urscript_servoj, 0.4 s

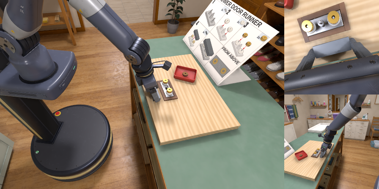R joints 7 46 88 18 30 139, 587 -34 45, 31 11 -94, 33 -94 0, 89. Torso joints 520. Base. Camera 579 -497 567, -6 64 -77, 99 11 2
servoj([0.1293, 0.7957, 1.5401, 0.3088, 0.5263, 2.4278])
rq_move(48)
set_torso([0.520])
set_base([0.000, 0.000, 0.0000])

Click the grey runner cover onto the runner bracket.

servoj([0.1135, 0.7351, 1.4829, 0.2519, 0.6363, 2.5081])
rq_move(67)
set_base([0.000, 0.000, 0.0002])
